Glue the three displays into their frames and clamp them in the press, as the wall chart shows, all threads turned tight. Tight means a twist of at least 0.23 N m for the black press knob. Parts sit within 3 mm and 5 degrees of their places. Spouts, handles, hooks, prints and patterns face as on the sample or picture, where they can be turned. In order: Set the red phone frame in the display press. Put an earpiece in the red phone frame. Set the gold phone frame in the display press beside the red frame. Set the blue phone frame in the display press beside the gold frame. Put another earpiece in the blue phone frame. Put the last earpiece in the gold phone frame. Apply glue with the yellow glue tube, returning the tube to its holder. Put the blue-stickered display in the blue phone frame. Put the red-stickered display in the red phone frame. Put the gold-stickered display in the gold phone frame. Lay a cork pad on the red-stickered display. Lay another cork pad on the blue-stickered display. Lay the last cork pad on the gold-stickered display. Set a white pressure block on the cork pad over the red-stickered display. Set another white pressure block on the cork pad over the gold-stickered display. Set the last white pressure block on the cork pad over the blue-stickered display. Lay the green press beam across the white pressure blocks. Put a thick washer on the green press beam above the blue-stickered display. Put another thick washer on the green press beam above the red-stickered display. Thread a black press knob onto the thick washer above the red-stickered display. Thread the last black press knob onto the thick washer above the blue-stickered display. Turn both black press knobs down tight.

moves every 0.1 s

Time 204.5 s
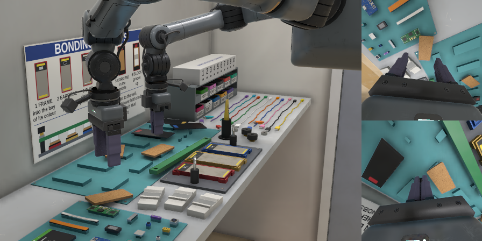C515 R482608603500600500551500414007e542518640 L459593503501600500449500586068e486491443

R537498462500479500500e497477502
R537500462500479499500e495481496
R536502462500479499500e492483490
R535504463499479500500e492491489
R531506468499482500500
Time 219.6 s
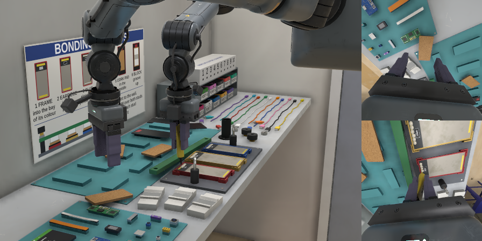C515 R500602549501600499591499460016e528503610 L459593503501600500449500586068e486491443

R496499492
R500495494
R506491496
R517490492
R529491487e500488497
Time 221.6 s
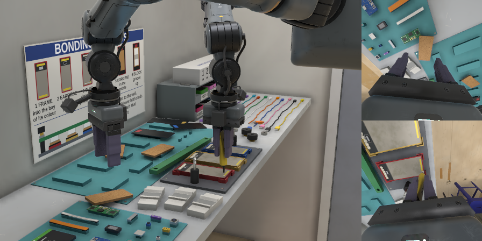C515 R528601534501600499591499460016e527503601 L459593503501600500449500586068e485491443

R503501507
R504500511
R505500512
R505500512
R505500511
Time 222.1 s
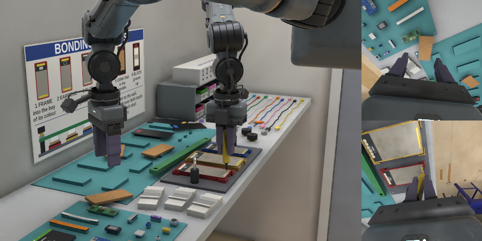C515 R530602540501600499591499460016e528503607 L459593503501600500449500586068e485491443

R505500510
R504499509
R503496507
R503493506
R507492512
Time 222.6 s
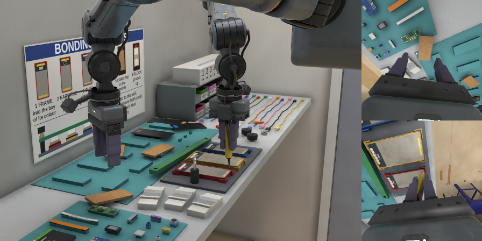C515 R533599544501600499591499460016e529502611 L459593503501600500449500586068e485491443

R512493520
R514499524e506496522
R513505523e506498519
R508508514
R504508507
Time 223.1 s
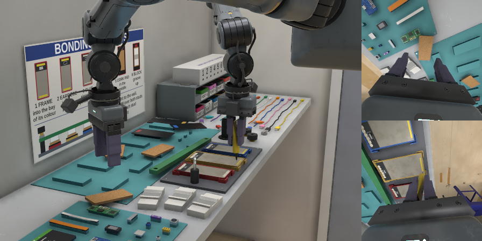C515 R539601555501600499591499460016e531500621 L459593503501600500449500586068e486491443

R503505506
R503501508
R504500510
R505500511
R506500512
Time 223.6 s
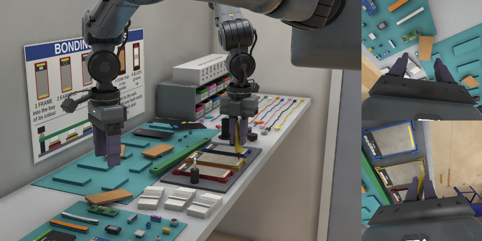C515 R541602560501600499591499460016e533501626 L459593503501600500449500586068e486491443

R505500511
R504500510
R504499509
R503496507
R502493506
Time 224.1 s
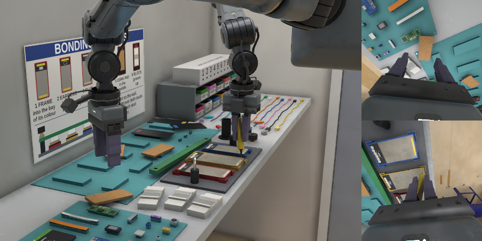C515 R543600565501600499591499460016e535500631 L459593503501600500449500586068e486491443

R503492514
R505493524
R506499528
R506505526
R504508517e510502514
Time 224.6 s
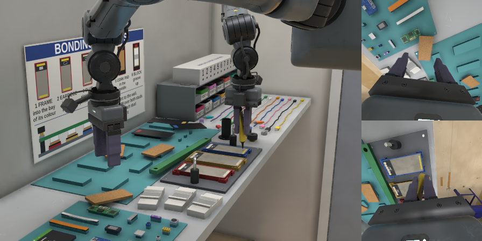C515 R546600577501600499591499459016e543498643 L459593503501600500449500586068e486491443

R502508508
R502505506
R504502507
R504500510
R504500511
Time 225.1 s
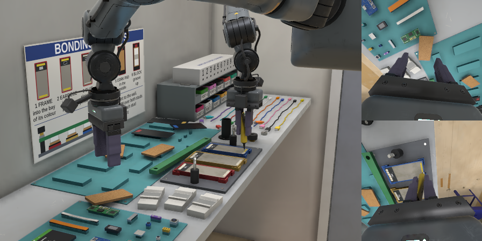C515 R547602582501600499591499460016e546499647 L459593503501600500449500586068e486491443

R505500512
R506500511
R505500510
R504499509
R502496505
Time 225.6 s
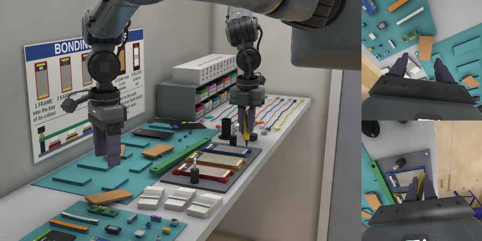C515 R550601587501600499591499460016e551499653 L459593503501600500449500586068e486491443

R500494502
R500493500
R500493500
R500495500
hold
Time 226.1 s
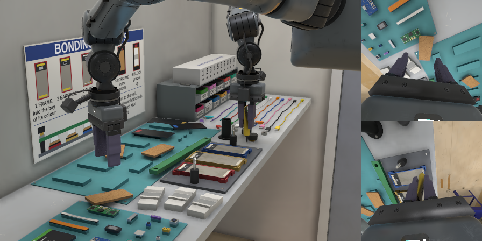C515 R550598587501600499591499460016e552496653 L459593503501600500449500586068e486491443

hold
hold
R499493501
R496485503e504484502
R487478509
R477474516
